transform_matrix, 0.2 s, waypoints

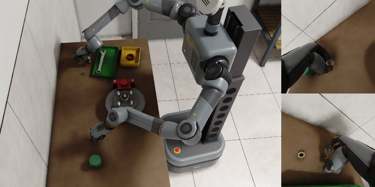R 680 -372 18, -1 -1 -100, 79 -61 0, 15, tips 18 25 107, 26 68 108, 6 44 75, -13 41 66. L 663 205 40, 0 1 -100, -100 -3 0, 19, tips 17 -30 123, 25 -67 125, 6 -64 124, -13 -41 59. Base. Camera 638 984 1426, -15 -58 -80, -97 23 1
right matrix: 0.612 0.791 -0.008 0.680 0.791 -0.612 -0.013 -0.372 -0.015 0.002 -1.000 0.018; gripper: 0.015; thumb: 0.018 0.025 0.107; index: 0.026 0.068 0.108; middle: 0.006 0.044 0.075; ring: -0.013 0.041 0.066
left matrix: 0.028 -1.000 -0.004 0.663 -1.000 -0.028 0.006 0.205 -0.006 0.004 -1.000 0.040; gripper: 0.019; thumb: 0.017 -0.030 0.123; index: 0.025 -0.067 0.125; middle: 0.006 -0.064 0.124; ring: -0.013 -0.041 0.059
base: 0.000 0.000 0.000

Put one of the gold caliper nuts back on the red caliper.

right matrix: 0.612 0.791 -0.006 0.681 0.791 -0.612 -0.012 -0.373 -0.013 0.003 -1.000 0.002; gripper: 0.016; thumb: 0.018 0.024 0.108; index: 0.026 0.069 0.109; ring: -0.013 0.041 0.067
left matrix: 0.039 -0.999 -0.006 0.636 -0.999 -0.039 0.005 0.177 -0.005 0.006 -1.000 0.079; gripper: 0.005; thumb: 0.021 -0.058 0.111; index: 0.024 -0.049 0.119; middle: 0.006 -0.050 0.118; ring: -0.013 -0.041 0.057
